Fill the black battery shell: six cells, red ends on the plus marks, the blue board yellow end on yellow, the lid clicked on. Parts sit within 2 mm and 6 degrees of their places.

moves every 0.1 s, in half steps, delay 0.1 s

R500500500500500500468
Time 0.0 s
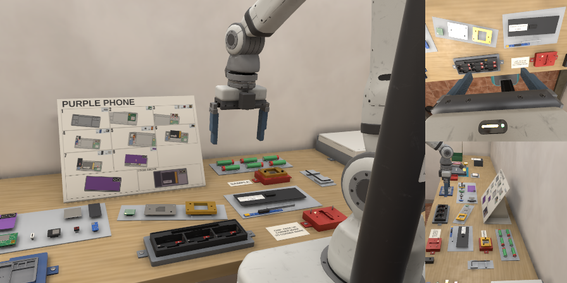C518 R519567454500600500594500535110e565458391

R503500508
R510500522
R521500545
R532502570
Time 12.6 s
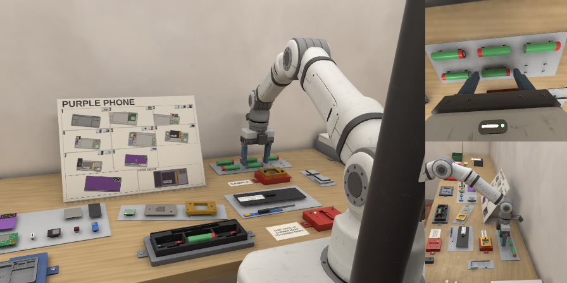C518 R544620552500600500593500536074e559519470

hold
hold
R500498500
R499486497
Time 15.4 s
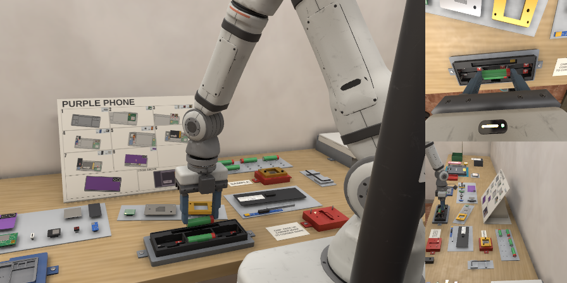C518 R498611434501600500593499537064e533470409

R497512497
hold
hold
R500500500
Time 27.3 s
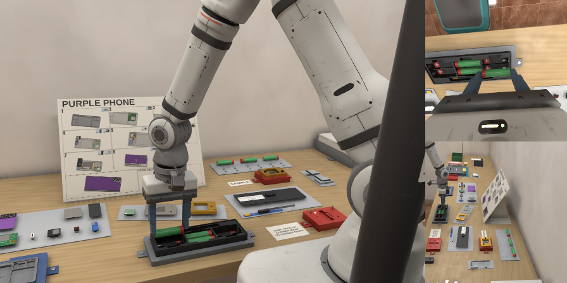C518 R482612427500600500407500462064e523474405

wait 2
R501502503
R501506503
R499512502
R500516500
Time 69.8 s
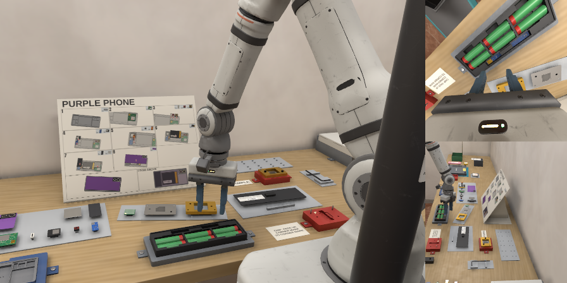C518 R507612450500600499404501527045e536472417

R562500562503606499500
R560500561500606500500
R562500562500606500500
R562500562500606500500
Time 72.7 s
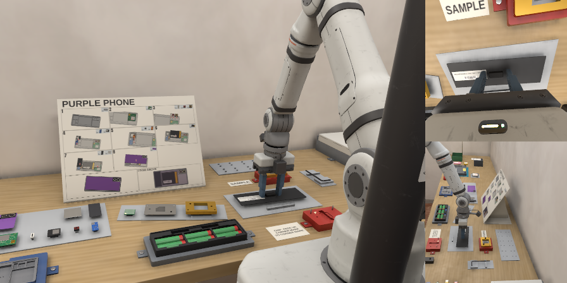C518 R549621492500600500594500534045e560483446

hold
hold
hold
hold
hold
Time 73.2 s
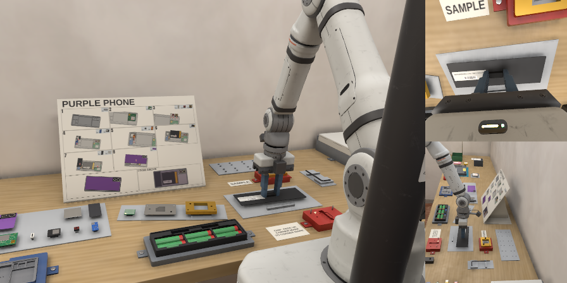C518 R549621493500600500594500534031e560483446

R500496500
R500484500
R495470496500500500490
R482450481
R465440462
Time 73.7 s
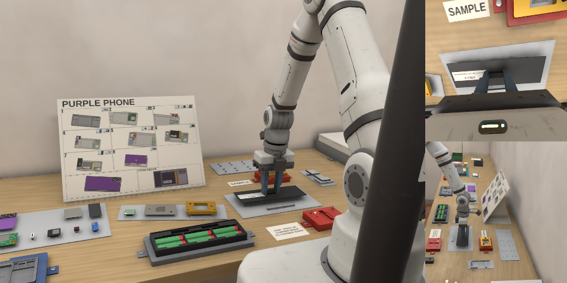C518 R549618492500600500594500534031e560482444

R442450440
R427472424500498500500
R420490417
R420498417500498500500
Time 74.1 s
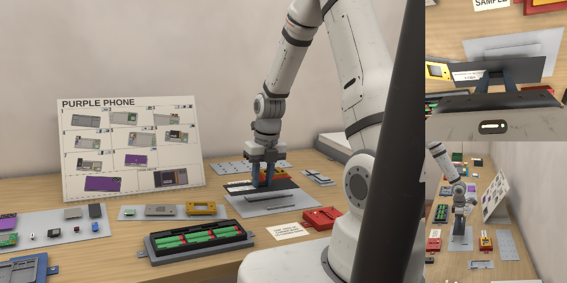C518 R537609479500600500594500534031e554473430

R418500416498498499500
R418500416
R418500416500498500500
R420500417
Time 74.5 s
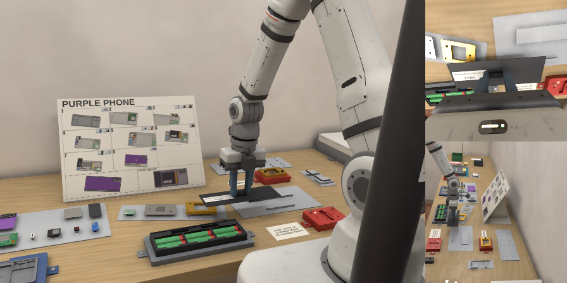C518 R522609464501600500594499535031e547471423

R418500416500498500500
R419500418499498502500
R427500424499498502500
R441500437499498502500
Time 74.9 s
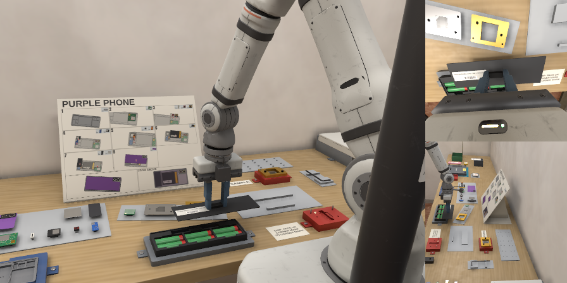C518 R504609445501600501593498537031e537470412

R458508457
R472514474
R487516490
R495510496
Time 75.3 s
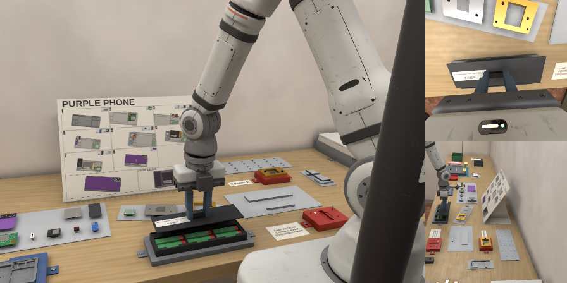C518 R497610437501600501593499537031e533471410

R500506500
hold
hold
hold
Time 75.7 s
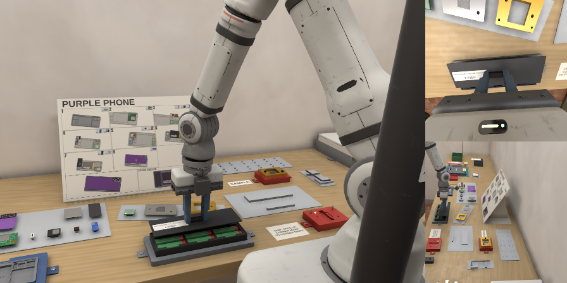C518 R496612437501600501593499537031e531471411

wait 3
R504504491
R508510482
R511516476
R511516481499500502500
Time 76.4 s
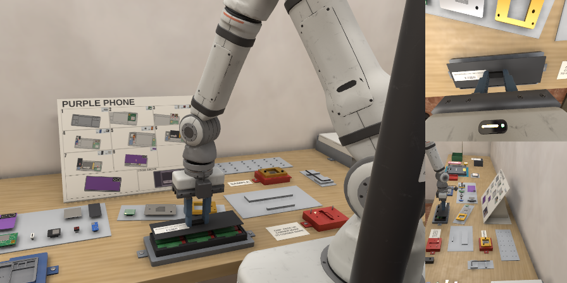C518 R497614434501600501593499537031e530472410

R507514485
R504510491
R502506496
R501504498
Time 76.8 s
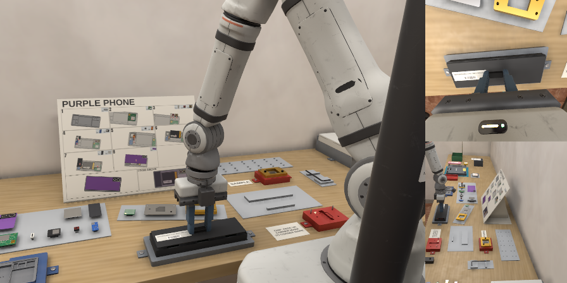C518 R498616432500600501593500537031e529472410

R500504500
R500506500
R500508500
R500512500
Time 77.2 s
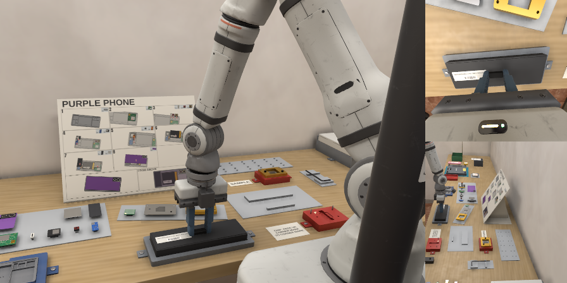C518 R498617432500600500593500538031e529473411

R500520500
R500528500
R500528500
R500526500498498499500
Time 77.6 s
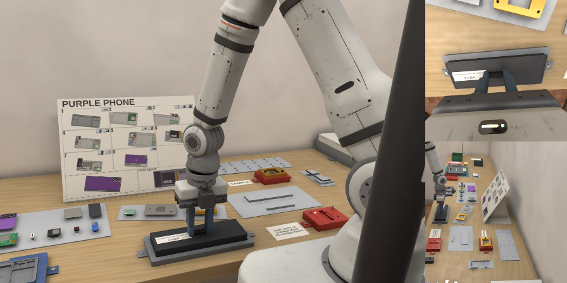C518 R498617432499600501593500537031e528473411

R500516500
R500504500
R500498500
R500492500
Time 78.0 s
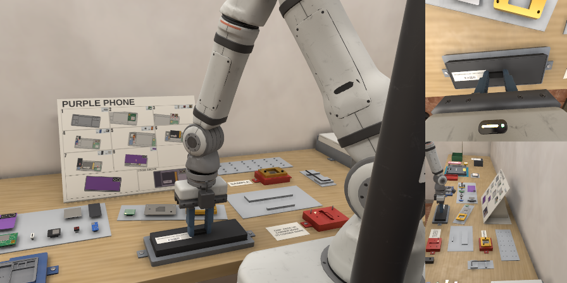C518 R498617432500600500593500538031e528473411

R500490500
hold
hold
hold
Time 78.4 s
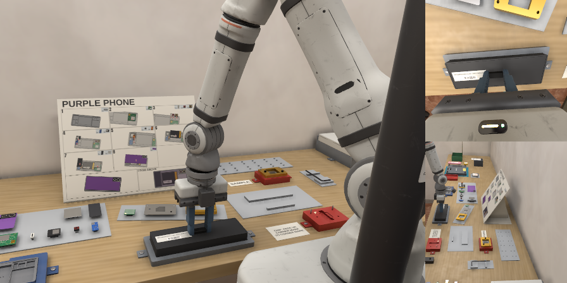C518 R499616432500600500593500538031e529473411

hold
R500500500
R500504500
R500504500
R500502500500500500510
R500500500500500500507
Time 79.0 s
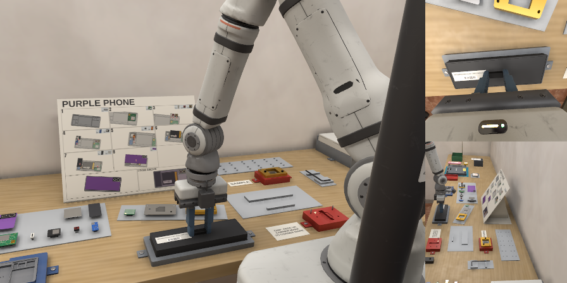C518 R499617432500600500593500538031e528473411

hold
hold
hold
hold
R500498500
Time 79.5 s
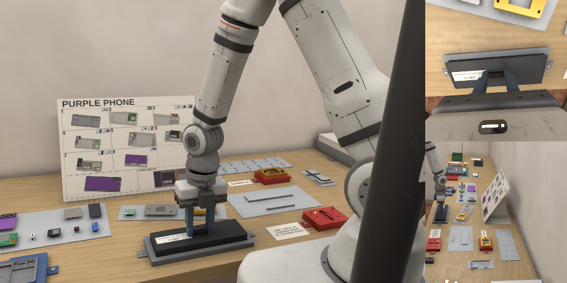C518 R498617432500600500593500538038e528473411

R500490500
R500478500
R500458500
R500440500
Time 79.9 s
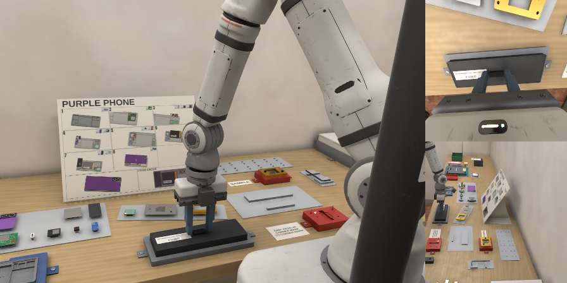C518 R498615432500600500593500538038e530472410

R500430500
R500430500
R500442500
R500458500
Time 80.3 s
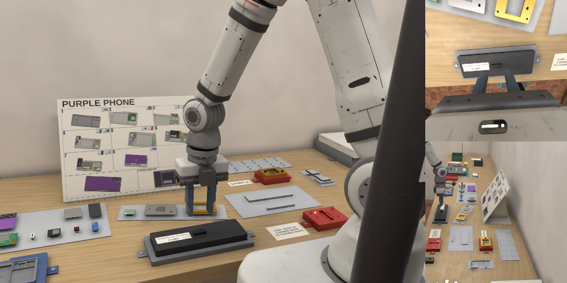C518 R498602432500600500593500538038e539466403

R500476500500500500500
R500488500
hold
hold
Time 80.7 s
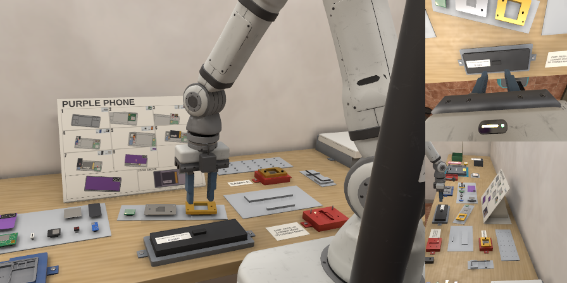C518 R498596432500600500593500538038e544463400

hold
hold
hold
hold
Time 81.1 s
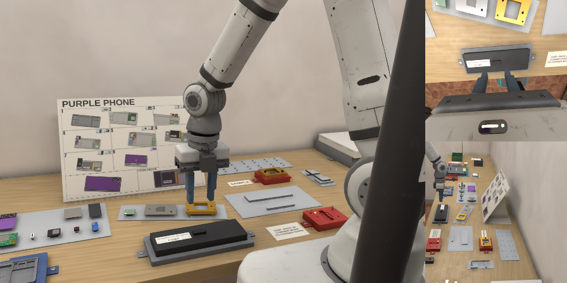C518 R499596432500600500593500538038e544463400

hold
hold
hold
hold
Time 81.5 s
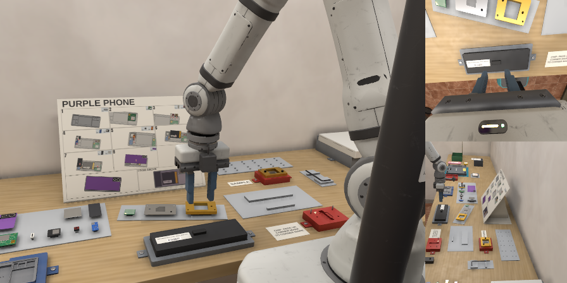C518 R499596432500600500593500538038e544463400

done
